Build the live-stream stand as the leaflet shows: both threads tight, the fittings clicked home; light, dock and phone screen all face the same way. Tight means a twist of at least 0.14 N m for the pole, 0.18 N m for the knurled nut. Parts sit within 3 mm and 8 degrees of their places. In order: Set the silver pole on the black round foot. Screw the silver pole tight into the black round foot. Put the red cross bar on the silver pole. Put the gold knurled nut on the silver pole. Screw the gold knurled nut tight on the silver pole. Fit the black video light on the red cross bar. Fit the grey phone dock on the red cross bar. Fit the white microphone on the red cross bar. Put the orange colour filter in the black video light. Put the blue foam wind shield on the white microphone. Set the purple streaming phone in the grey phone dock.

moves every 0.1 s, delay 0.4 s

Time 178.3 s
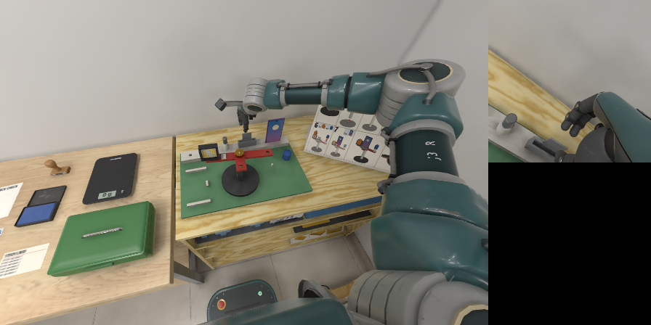C553 R497628387500600499477501597026t515526625i524567625m506567625r490540566l479539560e570552322 E487553

hold
hold
R499513498
R499525498
R499528498
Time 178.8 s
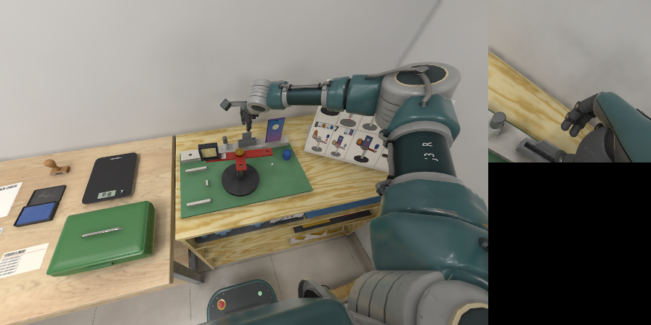C553 R499629390500600499477501597026t515526625i524567625m506567625r490540566l479539560e570553322 E487553

R499521499
R499512498
R500504498
hold
hold
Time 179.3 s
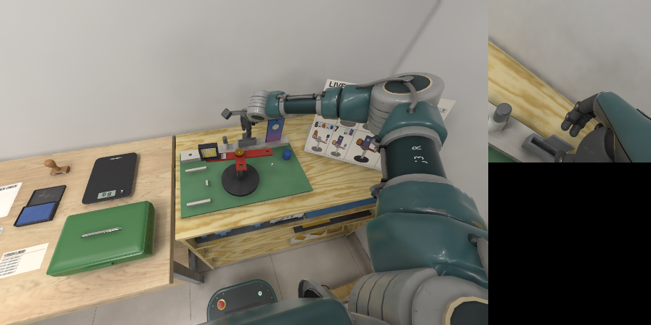C553 R499639389500600499477501597026t515526625i524567625m506567625r490540566l479539560e569557322 E487553

Rt500504500i500498500m500498500
Rt500506500i500496500m500496500
Rt500506500i500496500m500496500
Rt500505500i500495500m500496500
Rt500505500i500495500m500496500
Rt500505500i500495500m500496500
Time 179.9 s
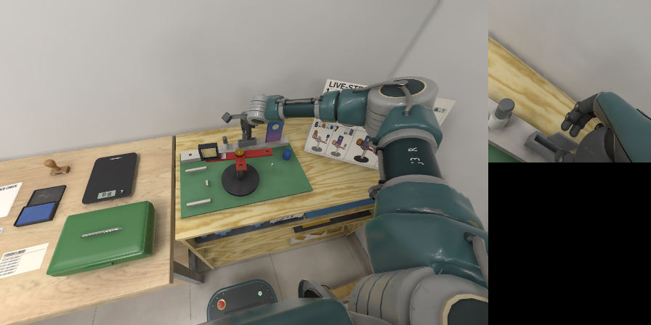C553 R499641389500600499477501597023t515528625i524566625m506566625r490540566l479539560e569559323 E487553

Rt500505500i500495500m500495500
Rt500505500i500495500m500495500
Rt500505500i500495500m500495500
Rt500505500i500495500m500495500
Rt500502500i500499500m501500500
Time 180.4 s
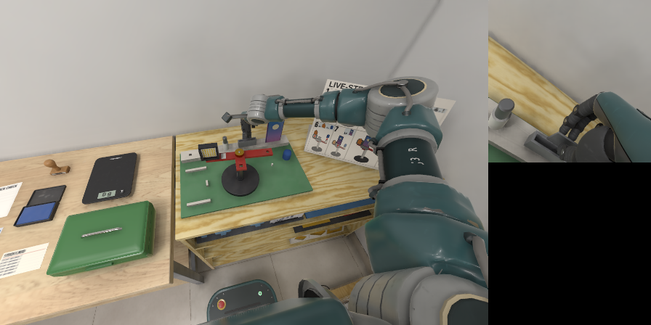C553 R499641389500600499477501597008t515537625i524559625m506559625r490540566l479539560e569559323 E487553

Rt501510496i499496498m500497498r500500499l500500499
Rt502518493i498493497m499494496r500500497l500500497
Rt502522491i498490496m499490495l501500497
R499497499t502520491r500500497
R499487498r500500497l501501498e501492500
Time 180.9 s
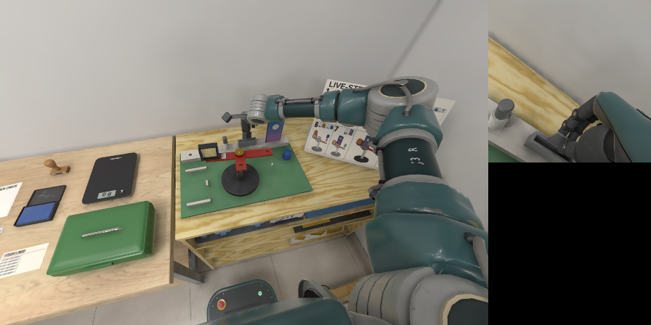C553 R499641389500600499477501597000t515540626i524555626m507555626r490540566l479539560e569559323 E487553

R499475497i497490496l500500498
R499463494500501500500t502520492r500500497l500500498
R498456488500501500500r500500497l500500498e510479494
R497451481500502500500e512476492
R496453473500502500500r499501498l500501498e512476491
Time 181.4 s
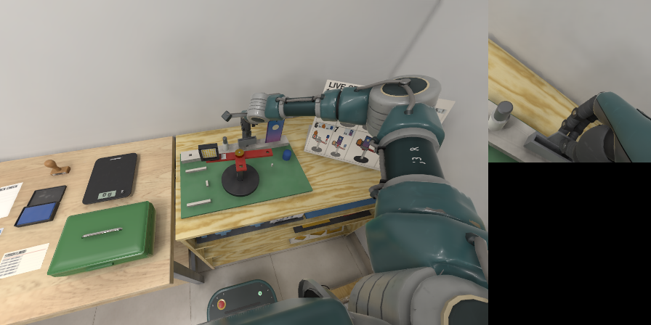C553 R499638389500600500477501597000t515542624i524554626m507555625r490540561l479540556e569559322 E487553

R495457466500502500500e513479490
R495461461500502500500e513481489
R495466457500502500500r500501499l500501499e512482489
R494471453500502500500
R494476450500502500500
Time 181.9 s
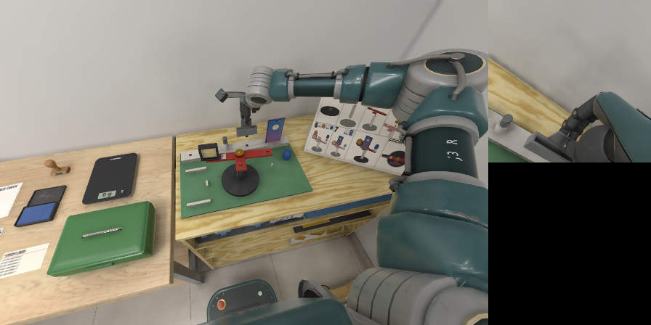C553 R498615381500600500480500598000t515542624i524554626m507555625r490541558l479540553e575547319 E487553

R494480448500502499500r500501499
R494487447500502499500e502488495
R493494448e499488497
R494504458499501500500e497496501
R496511471499501500500
